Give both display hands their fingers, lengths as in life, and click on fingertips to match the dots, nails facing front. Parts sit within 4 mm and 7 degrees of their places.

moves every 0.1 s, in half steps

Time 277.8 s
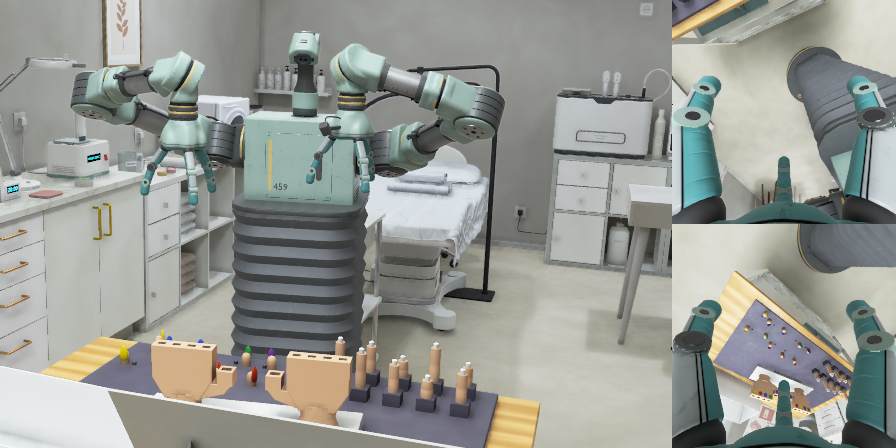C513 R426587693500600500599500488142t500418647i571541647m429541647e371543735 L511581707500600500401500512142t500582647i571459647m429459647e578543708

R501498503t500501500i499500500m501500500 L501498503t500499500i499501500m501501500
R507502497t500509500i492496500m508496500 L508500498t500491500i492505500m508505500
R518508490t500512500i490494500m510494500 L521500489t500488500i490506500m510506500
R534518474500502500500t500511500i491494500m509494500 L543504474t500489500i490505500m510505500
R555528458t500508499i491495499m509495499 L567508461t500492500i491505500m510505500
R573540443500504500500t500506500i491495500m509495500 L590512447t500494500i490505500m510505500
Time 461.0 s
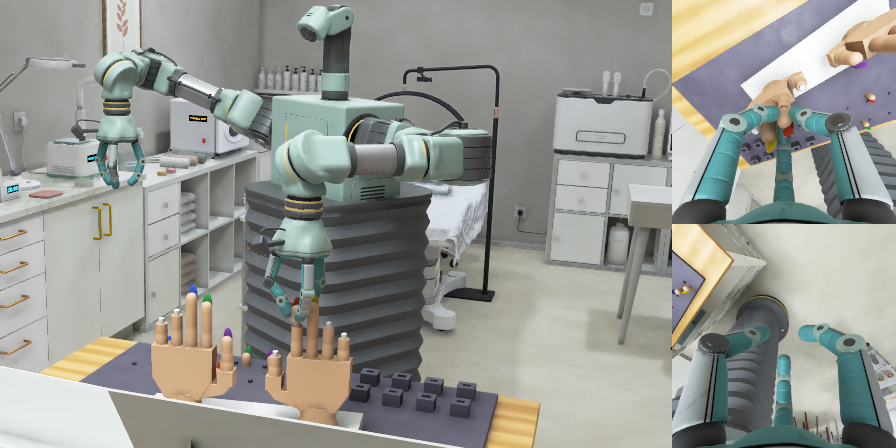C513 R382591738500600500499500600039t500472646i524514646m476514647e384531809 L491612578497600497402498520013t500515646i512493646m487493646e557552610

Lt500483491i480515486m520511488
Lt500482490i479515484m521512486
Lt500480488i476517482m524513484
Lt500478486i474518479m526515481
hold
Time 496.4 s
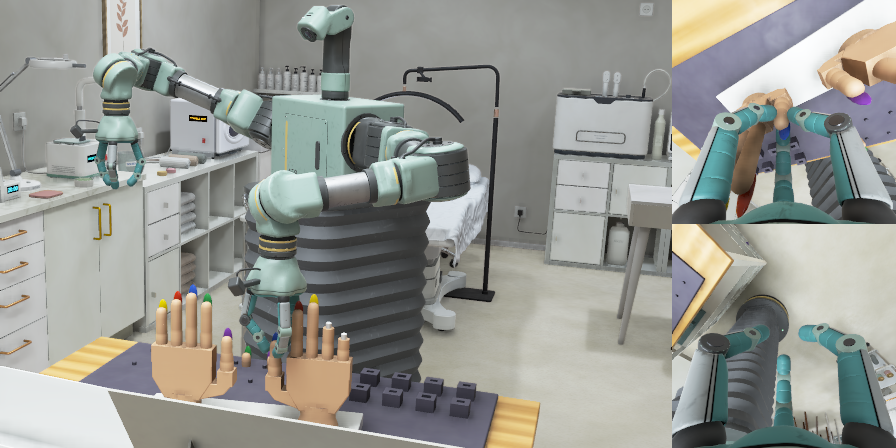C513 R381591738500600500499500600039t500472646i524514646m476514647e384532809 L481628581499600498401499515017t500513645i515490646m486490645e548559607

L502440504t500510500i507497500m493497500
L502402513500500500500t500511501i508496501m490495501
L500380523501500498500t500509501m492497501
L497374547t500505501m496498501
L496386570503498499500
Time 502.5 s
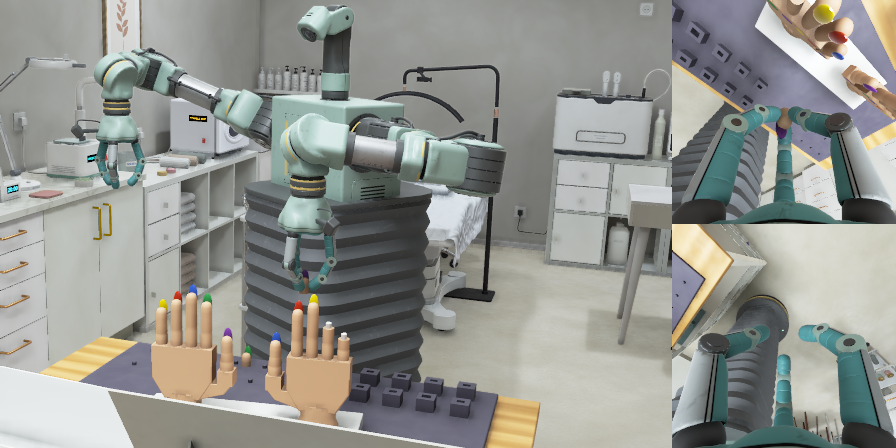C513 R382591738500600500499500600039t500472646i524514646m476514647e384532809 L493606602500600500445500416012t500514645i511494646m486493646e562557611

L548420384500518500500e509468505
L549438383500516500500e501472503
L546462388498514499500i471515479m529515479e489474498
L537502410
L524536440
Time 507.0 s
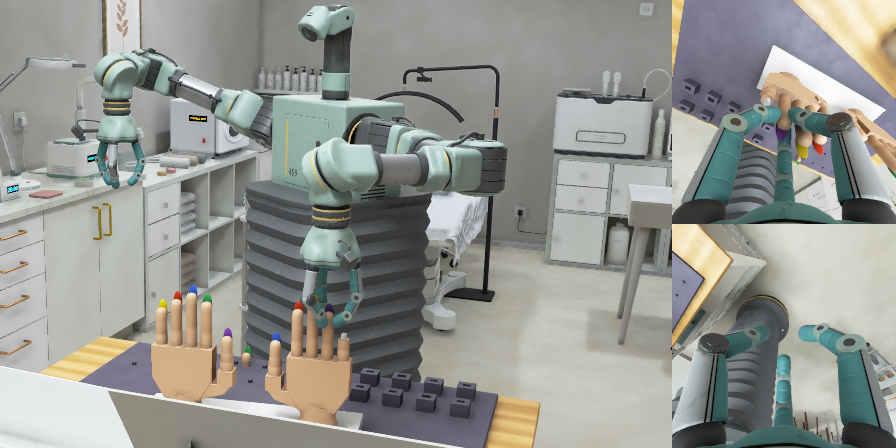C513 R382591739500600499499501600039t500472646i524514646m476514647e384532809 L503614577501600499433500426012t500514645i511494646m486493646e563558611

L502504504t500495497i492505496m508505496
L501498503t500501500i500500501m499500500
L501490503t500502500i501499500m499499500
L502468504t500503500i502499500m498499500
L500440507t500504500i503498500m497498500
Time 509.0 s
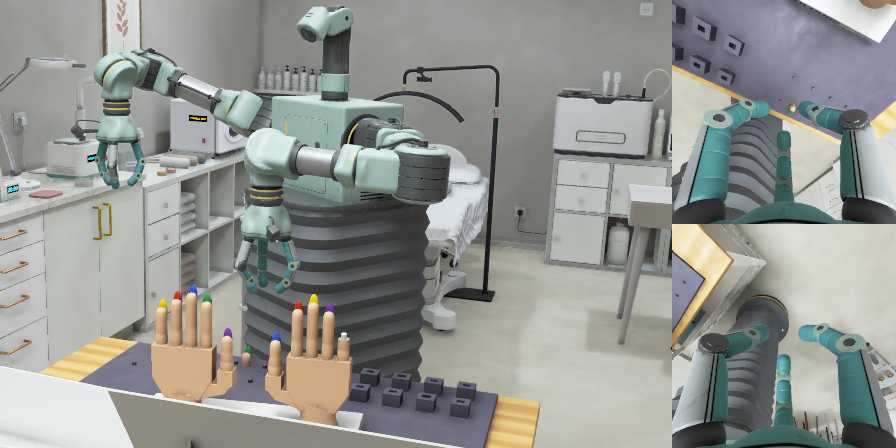C513 R382591738500600500499500600039t500472646i524514646m476514647e384532809 L473619633500600500425500434039t500528646i524487646m476486646e539560606

L453602591502506501500
L458608582502506501500
L463612574502506501500
L472608558
L483596541
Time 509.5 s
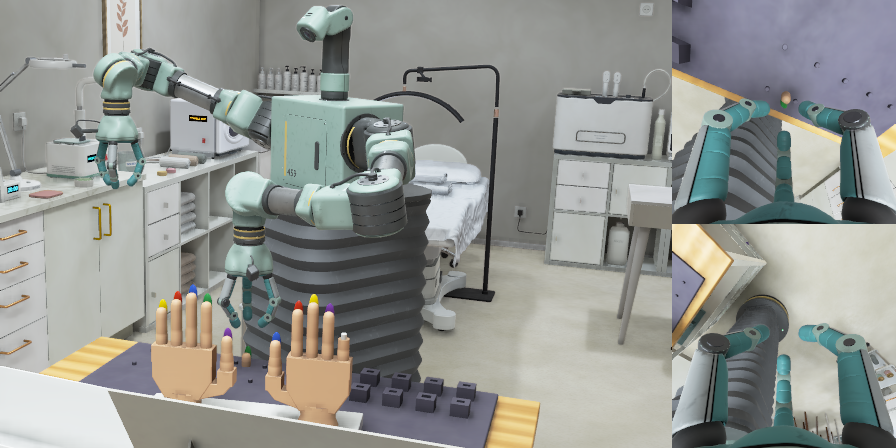C513 R381591738500600500499500600039t500472646i524514646m476514647e384532809 L464641648501600500423501437039t500528646i524487646m476486646e522574607

L491574523
L498552511
L501528503499500502500
hold
hold
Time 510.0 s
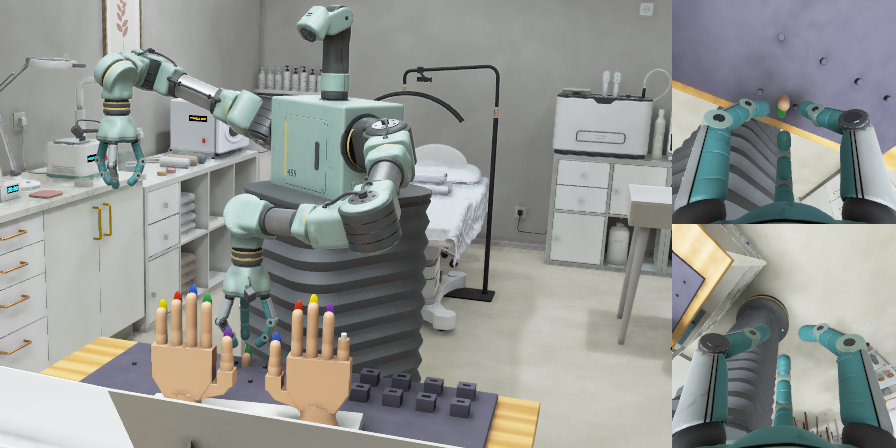C513 R382591738500600500499500600039t500472646i524514646m476514647e384532809 L464650650500600500423500437039t500528646i524487646m476486646e520581609

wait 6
L503498499
hold
hold
L504514500t500496500i496502500m503502500
L503528502
L503542502t500496500m503502500
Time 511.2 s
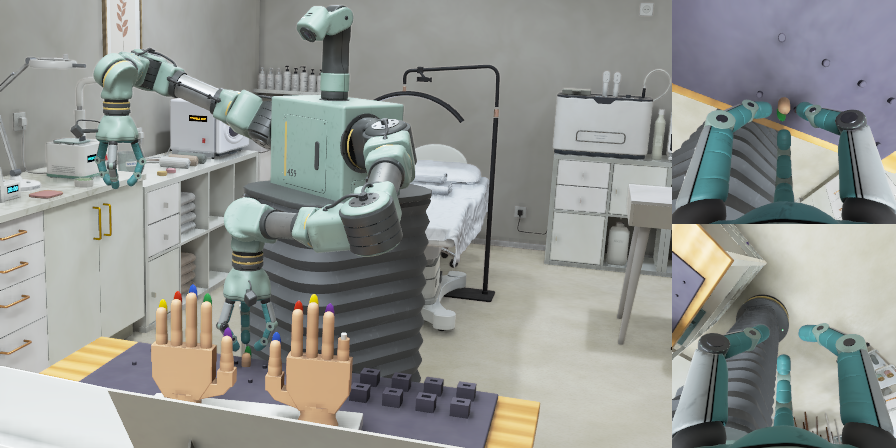C513 R382591738500600500499500600039t500472646i524514646m476514647e384532809 L464653650500600500423500437033t500524646i521488646m478487646e520582609

L503544502500502500500t500496500i496502500m503502500
L502538501t500496500i496502500m503502500
L502528501t500496500i496502500m503502500
Lt500496500i496502500m504502500
Lt500496500i496502500
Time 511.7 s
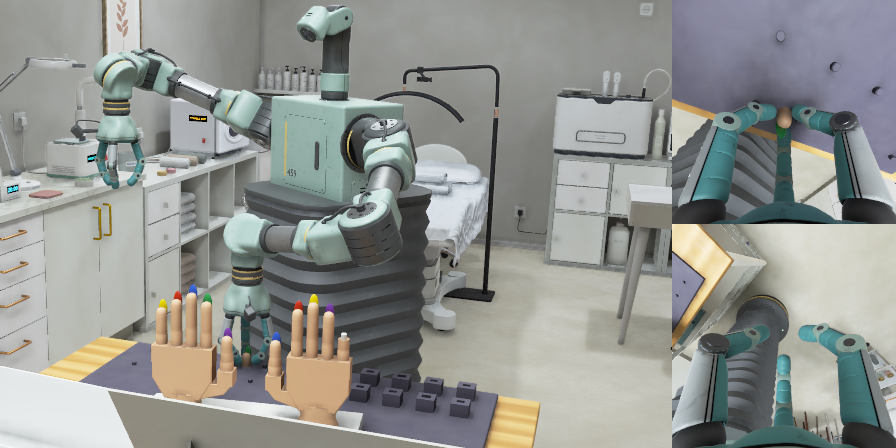C513 R382591738500600500499500600039t500472646i524514646m476514647e384532809 L464659650500600500422500437022t500518646i516491646m483490646e520586610

Lt500496500i496502500m504502500
Lt500496500i496502500m504502500
Lt500496500i496502500
L502496501t500497498i494503497m505503497
L503484499t500488493i484510489m516509490
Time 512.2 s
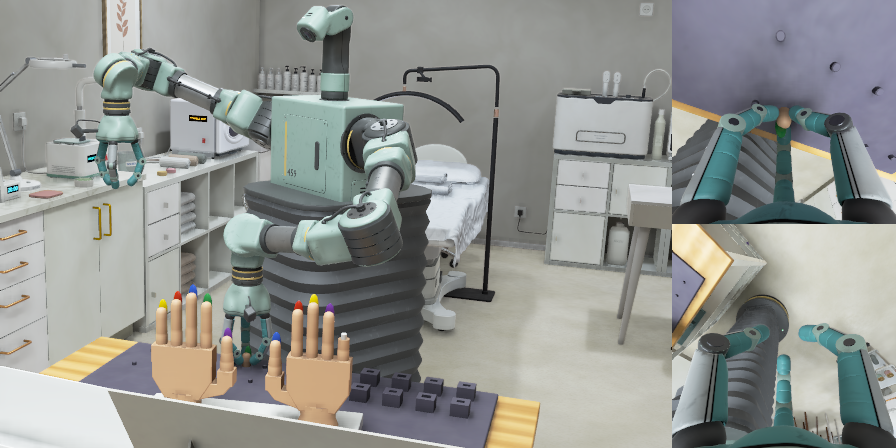C513 R382591738500600500499500600039t500472646i524514646m476514647e384532809 L464659650500600500422500437015t500515646i513492647m485492646e520586610

L505466496t500480488i475515481m525515482
L513434482500498500500t500479487i474515480m526515481
L522410467
L536394447500496500500t500480488
L543390435500494500500
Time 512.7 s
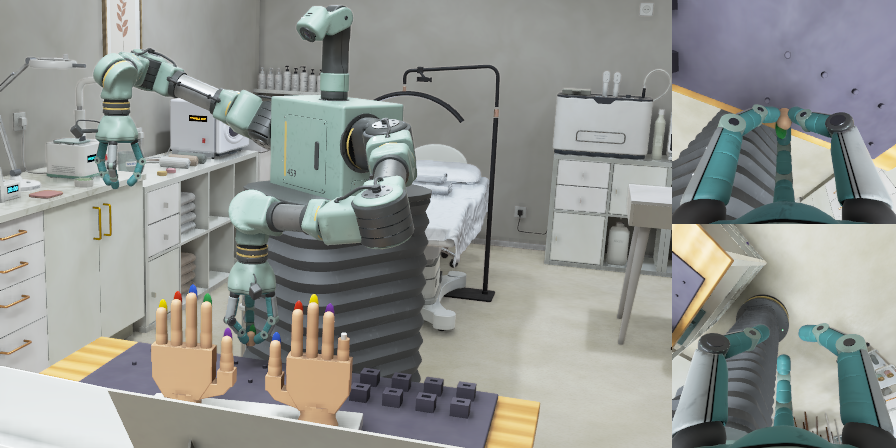C513 R381591738500600500499500600039t500472646i524514646m476514647e384532809 L467645644500600500423500436013t500514645i511493645m486492645e525579608

L551390426500492500500
L553394422500492500500
L554398418500492500500
L556402414500492500500
L557404413500490500500
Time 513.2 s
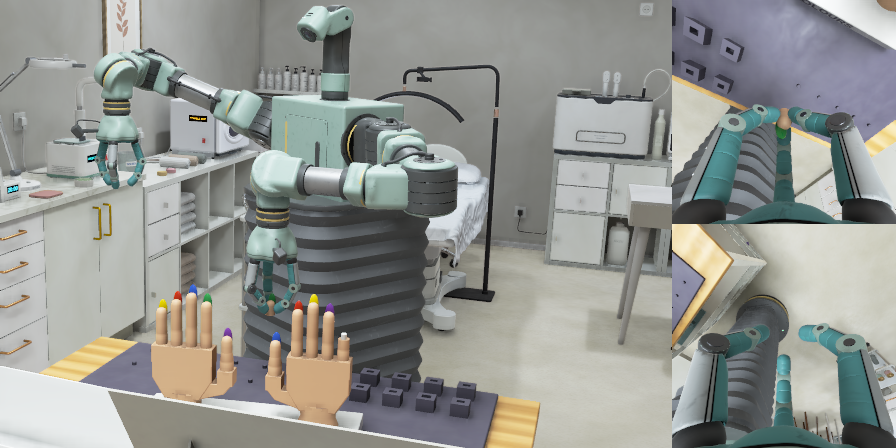C513 R382591738500600500499500600039t500472646i524514646m476514647e384532809 L478625627500600500427500432013t500514645i511493645m486492645e543565607

L559406409500490500500
L559410409500492500500
L560412408500492500500
L562416404498492499500
L563420402498492499500
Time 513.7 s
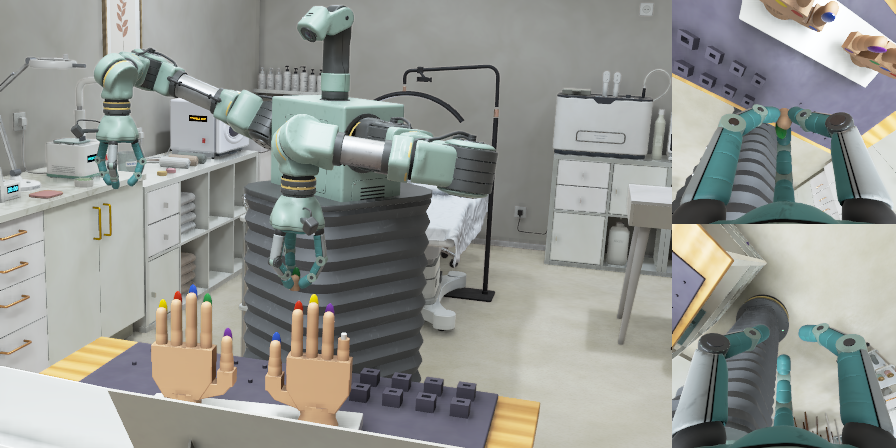C513 R382591738500600500499500600039t500472646i524514646m476514647e384532809 L489607608499600500431500428013t500514645i511493645m486492645e559557610

L565426399498492499500
L566432397500492500500
L568444394500492500500
L569460392500492500500
L567492400499492497500
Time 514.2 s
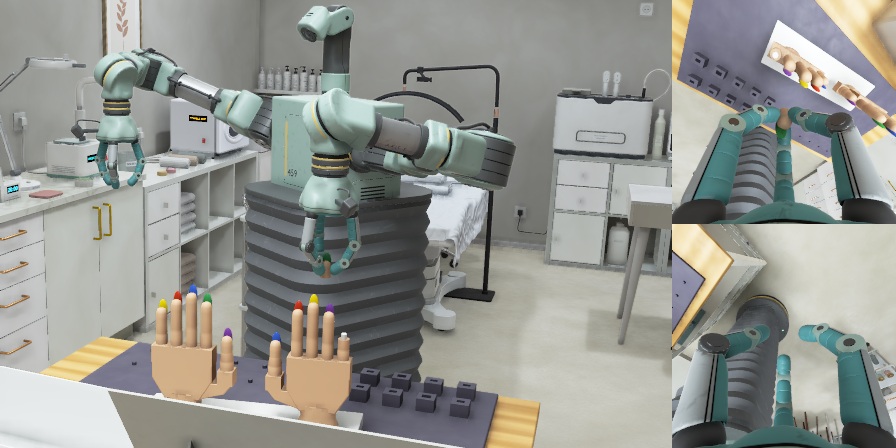C513 R382591738500600500499500600039t500472646i524514646m476514647e384532809 L502596587499600501435500424013t500514645i511493645m486492645e566554612

L558524411
L541556438498496499500
L526570464
L512564488
L503546499
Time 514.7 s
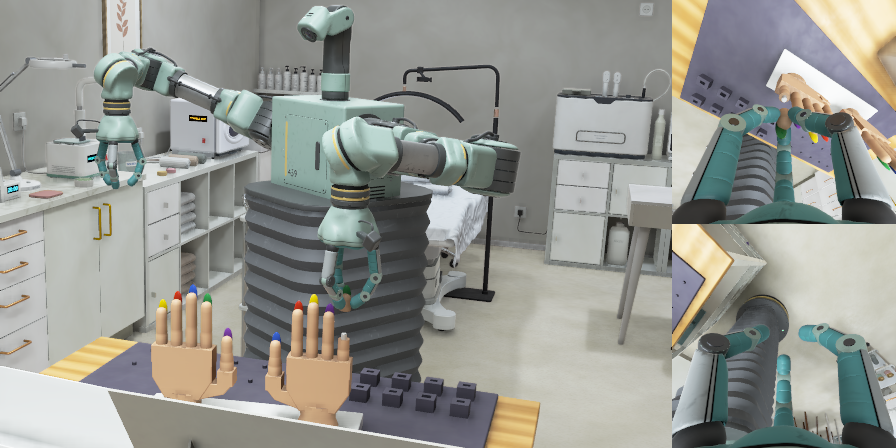C513 R382591738500600500499500600039t500472646i524514646m476514647e384532809 L509607576500600500437500422013t500514645i511493645m486492645e569557613

L501524503
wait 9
Li475516481m525515482
L500496504
hold
L499496506
hold
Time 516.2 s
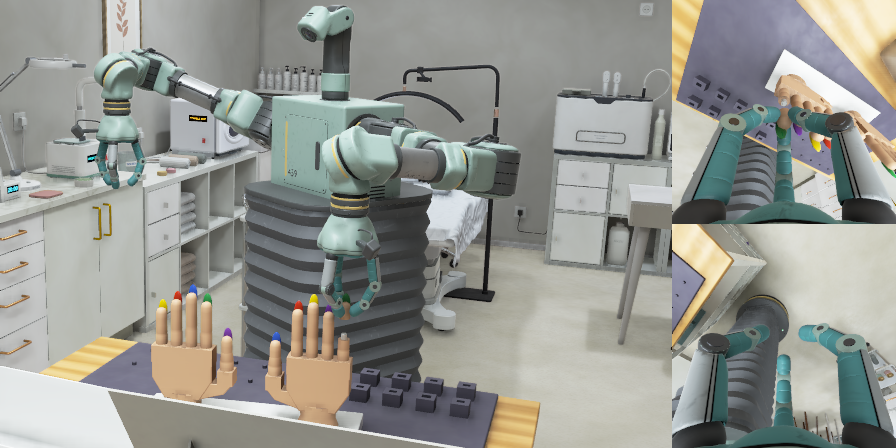C513 R382591738500600500499500600039t500472646i524514646m476514647e384532809 L509609576500600500437500422013t500514645i511493645m486492645e569558613

hold
hold
L502510501498502499500
L502522501497504498500
L502530501
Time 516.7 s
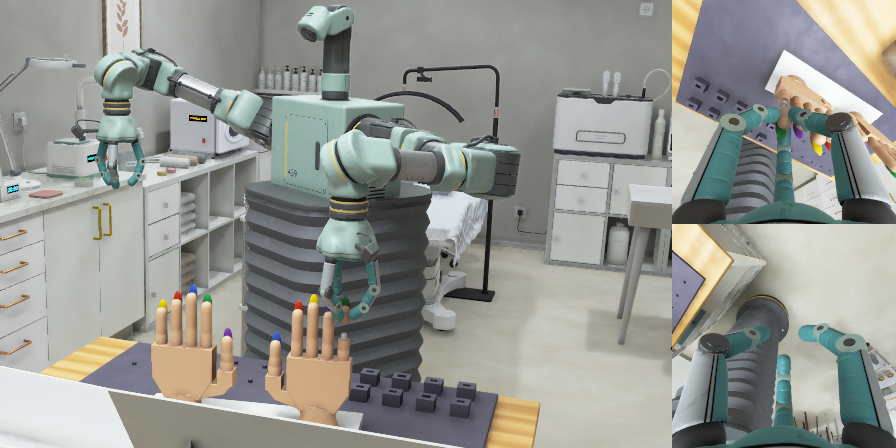C513 R382591738500600500499500600039t500472646i524514646m476514647e384532809 L509611576500600499436500423013t500514645i511493645m486492645e569558613

L502526501
L502522501
L501518503
L501518503e494500499
L501518503e494498499
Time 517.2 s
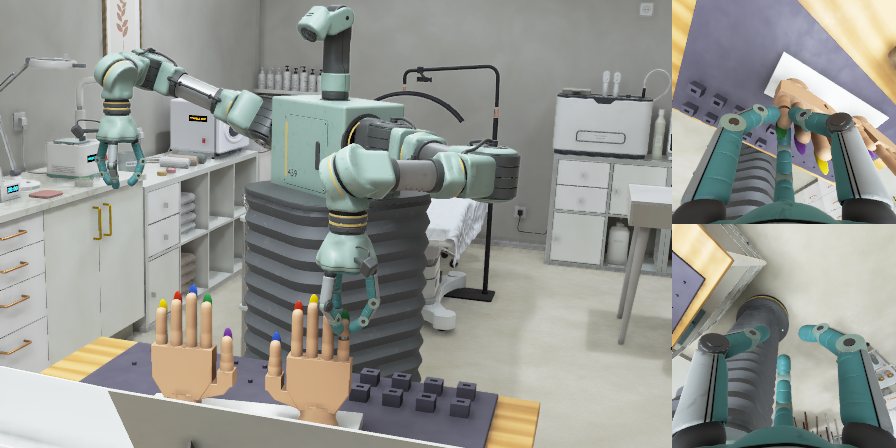C513 R382591738500600500499500600039t500472646i524514646m476514647e384532809 L509616576501600499436499423013t500514645i511493645m486492645e569560614

L502514501
hold
hold
hold
hold
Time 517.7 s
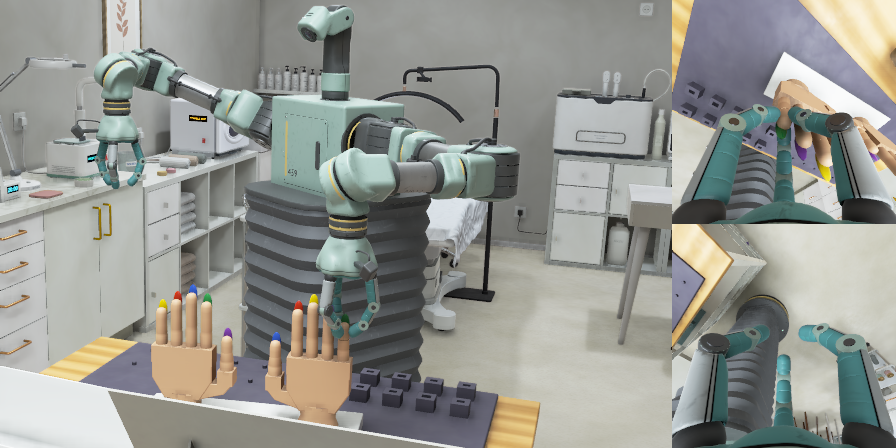C513 R382591738500600500499500600039t500472646i524514646m476514647e384532809 L509618576500600499436499423012t500514645i511493645m486492645e569559614

hold
L501508503
L501516503
L503522502
L505526499
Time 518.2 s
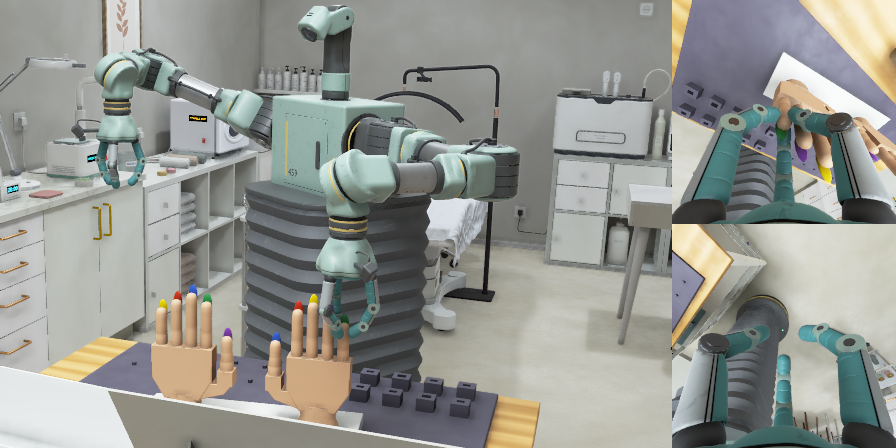C513 R382591739500600500499500600039t500472646i524514646m476514647e384532809 L509618576500600498436498423012t500514645i511493645m487492645e569559614

L505528499501500498500
hold
L505526499
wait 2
L504514500t500490495i486508492m514508493
L502504501t500501500i499500500m501500500
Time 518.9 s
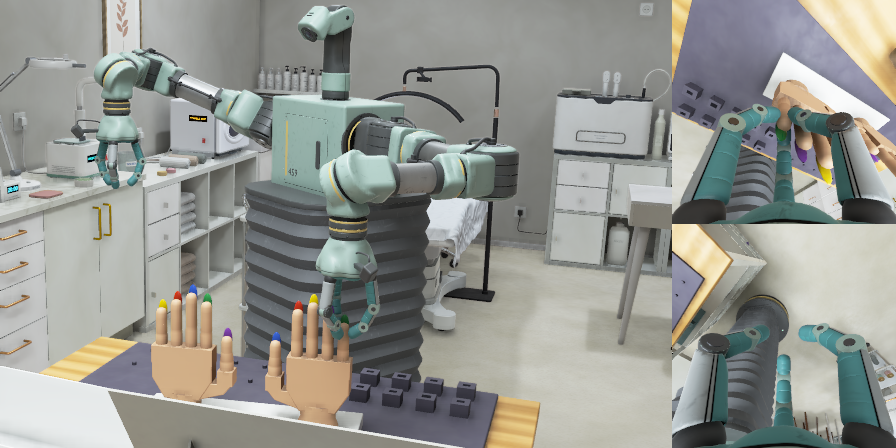C513 R381591739500600500499500600039t500472646i524514646m476514647e384532809 L509618576500600498436498423012t500514644i512493645m487492644e569560613

L502498501t500501500i501500500m499499500
L502492501t500502500i502499500m498499500
L501468503t500503500i503499500m497499500
L500438507t500509501i509495501m493496501
L494400515t500510501i510494501m492495501
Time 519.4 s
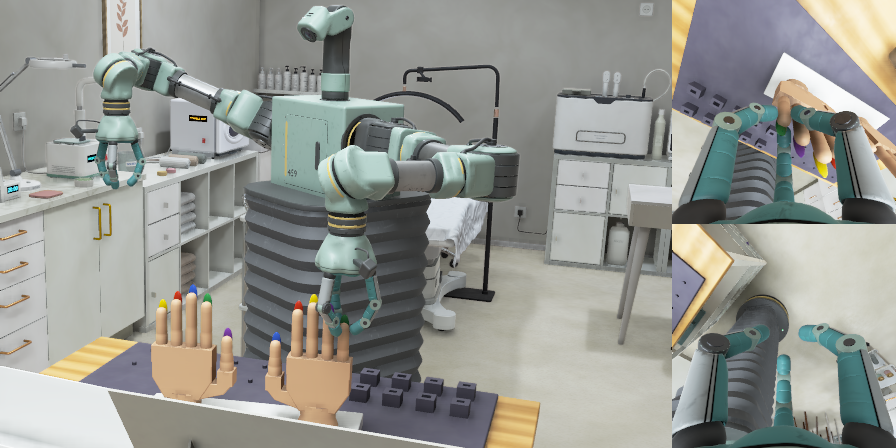C513 R382591738500600500499500600039t500472646i524514646m476514647e384532809 L509615576501600499436500423023t500519645i516491645m482490645e569559613

L485376526502500501500t500508501m494497501
L467370543t500504501
L451378559
L435398578
L424420592
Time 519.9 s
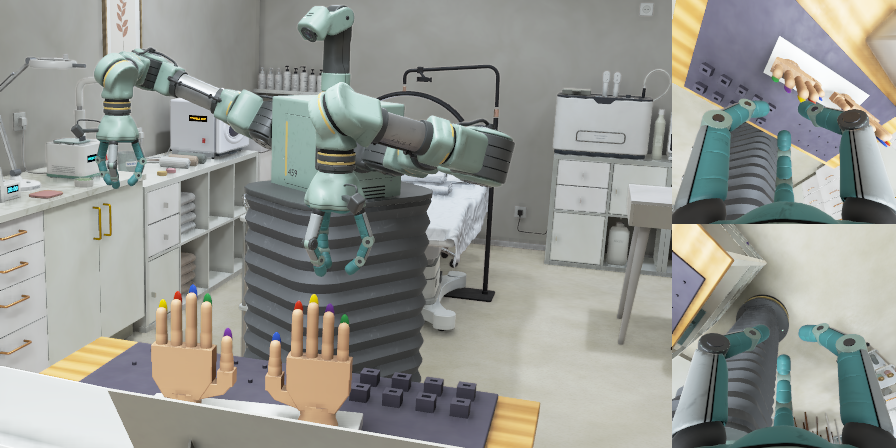C513 R382591738500600500499500600039t500472646i524514646m476514647e384532809 L502592584500600499436500423038t500527646i524486646m477487646e564552612

L414444605
L410464612502500501500
L408484615
L409498613
L407510612e410496484
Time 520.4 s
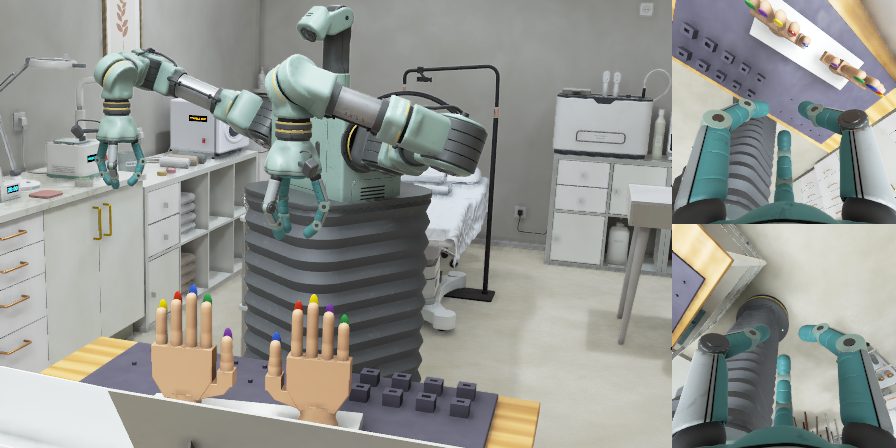C513 R382591738500600500499500600039t500472646i524514646m476514647e384532809 L484585605500600500436500423039t500527646i524486646m477487646e551548609

L409518609
L420524599
L433526586
L453524563
L468516542
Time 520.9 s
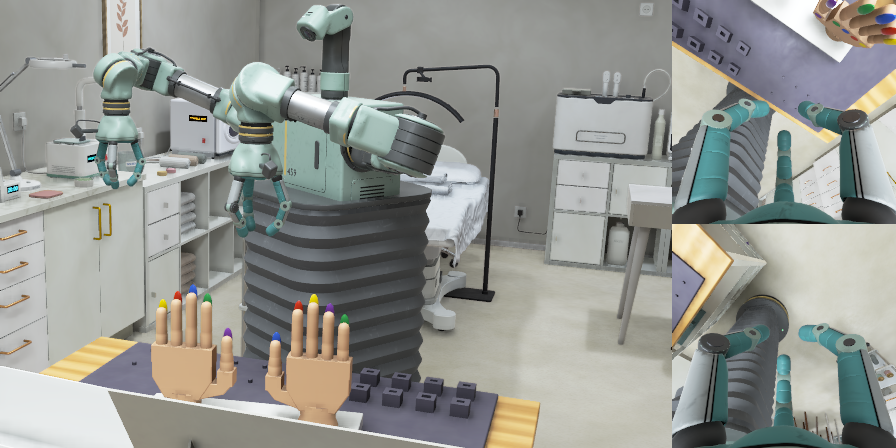C513 R381591738500600500499500600039t500472646i524514646m476514647e384532809 L468589624500600500436500423039t500527646i524486646m477487646e534549607

L485510521
hold
hold
hold
hold
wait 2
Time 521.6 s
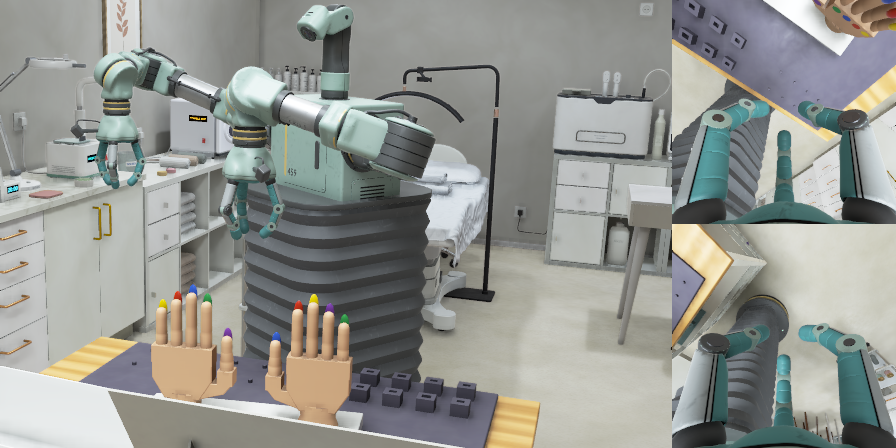C513 R382591738500600500499500600039t500472646i524514646m476514647e384532809 L466591627500600500436500423039t500527646i524486646m477487646e531550607

hold
L504498500
hold
hold
hold
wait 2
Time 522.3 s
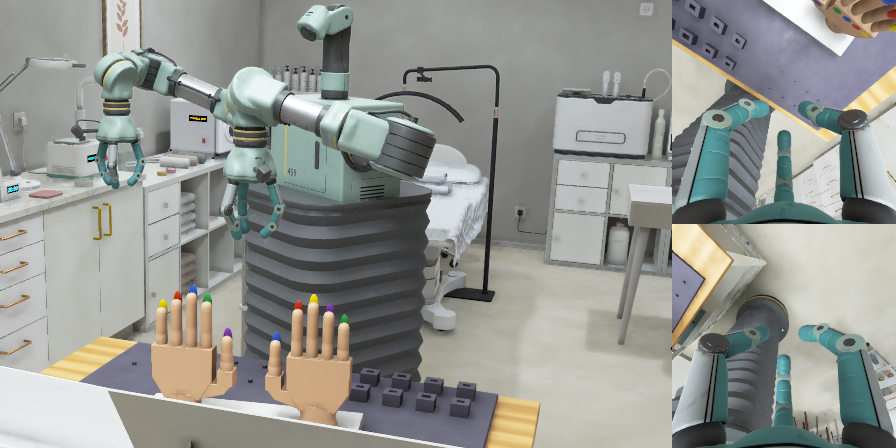C513 R382591738500600500499500600039t500472646i524514646m476514647e384532809 L466591626500600500436500423039t500527646i524486646m477487646e532550607

hold
hold
hold
hold
hold
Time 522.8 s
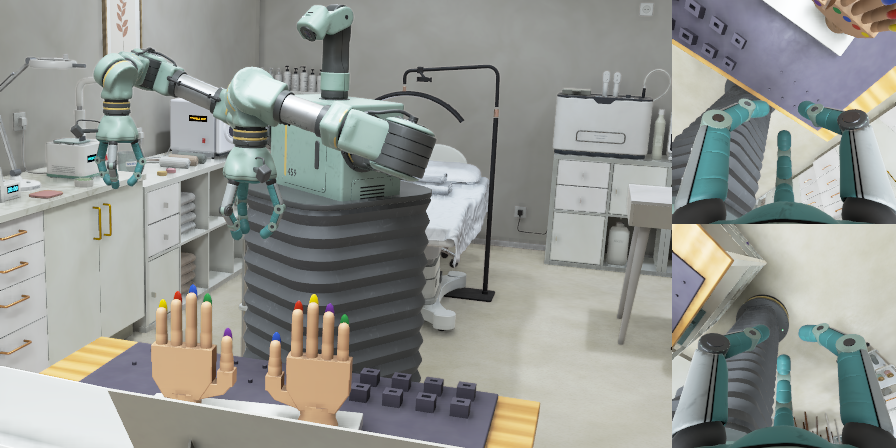C513 R382591738500600500499500600039t500472646i524514646m476514647e384532809 L466591626500600500436500423039t500527646i524486646m477487646e532550607

done
